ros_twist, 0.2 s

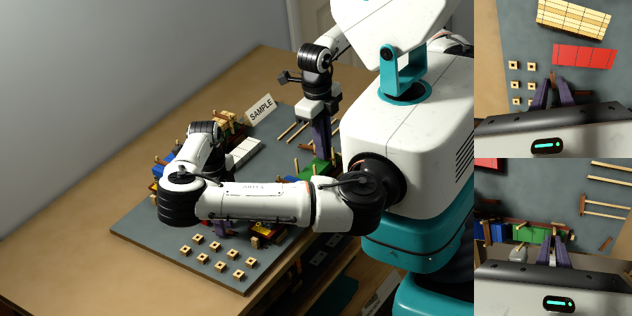R 342 -117 91, 0 0 -100, -6 -100 0, 12. L 456 163 35, 0 0 -100, 17 -99 0, 25. Base. Camera -486 1152 1203, 53 -61 -58, -81 -56 -15

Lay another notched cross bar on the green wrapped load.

right_twist: {linear: {x: 0.000, y: -0.001, z: -0.017}, angular: {x: 0.00, y: 0.00, z: 0.00}}
right_gripper: {position: 0.000}
left_twist: {linear: {x: 0.000, y: 0.000, z: -0.018}, angular: {x: 0.00, y: 0.00, z: 0.00}}
left_gripper: {position: 0.025}
cmd_vel: {linear: {x: 0.000, y: 0.000}, angular: {z: 0.00}}
